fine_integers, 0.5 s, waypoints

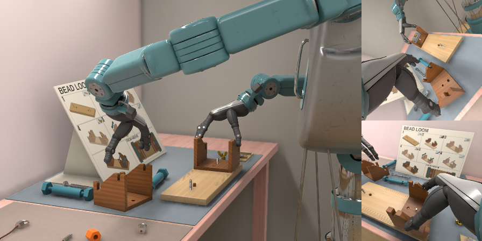R 403 -120 94, 2 57 -82, 100 -1 1, 96, tips 15 -17 120, 21 103 125, 4 102 126. L 522 213 122, 20 -4 -98, 21 98 0, 96, tips 15 25 115, 21 -119 116, 4 -120 117. Base. Camera -91 1437 471, 36 -92 -19, -93 -36 0
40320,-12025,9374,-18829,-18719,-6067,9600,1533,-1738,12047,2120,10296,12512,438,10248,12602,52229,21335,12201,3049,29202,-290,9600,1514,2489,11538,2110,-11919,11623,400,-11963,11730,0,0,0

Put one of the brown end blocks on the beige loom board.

40198,-11946,9055,-18837,-18693,-5946,9568,1501,-2148,11783,2157,10704,12347,464,10624,12477,52247,21328,12208,3050,29207,-290,9600,1525,2555,11495,2104,-11892,11580,400,-11963,11758,-6,-3,0
